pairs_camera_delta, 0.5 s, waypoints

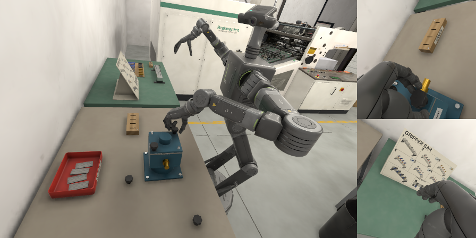R 36 -488 1268, -13 83 54, -99 -12 -5, 96, tips 15 -12 123, 21 106 124, 4 106 125, -13 107 122, -28 104 102. L -14 45 778, -13 83 54, 90 33 -29, 36, tips 15 -21 125, 24 -72 125, 6 -72 125, -10 -40 66, -22 -39 59. Base. Camera 641, 13 -83 -54

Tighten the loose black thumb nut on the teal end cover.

R: position x=+0 y=+0 z=+0 | L: position x=-1 y=-1 z=+0 rotation rx=+6.8 ry=-42.5 rz=-27.6 grip=-1 thumb thumb_x=+0 thumb_y=+0 thumb_z=+0 ring ring_x=+0 ring_y=+0 ring_z=+0 little little_x=+0 little_y=+0 little_z=+0 | base forward=+0 left=+0 turn_left=+0.0
